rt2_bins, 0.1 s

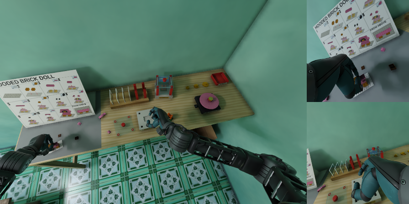R 471 -44 920, 31 67 -67, 91 -43 0, 13, tips 18 27 106, 18 67 108, 7 43 74, -10 40 66. L 485 497 802, 1 0 -100, -96 -27 -1, 0, tips 18 -36 106, 19 -57 108, 6 -43 74, -10 -40 66. Base. Head -13 60. Camera 225 -15 1515, 49 -11 -87, -23 -97 0

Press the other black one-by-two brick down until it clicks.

0 128 128 128 128 128 128 221 128 128 128 128 128 128 128 128 128 128 128 128 127 128 126 128 129 128 254 128 130 129 128 126 129 128 127 130 128 128 130 128 128 128 128 128
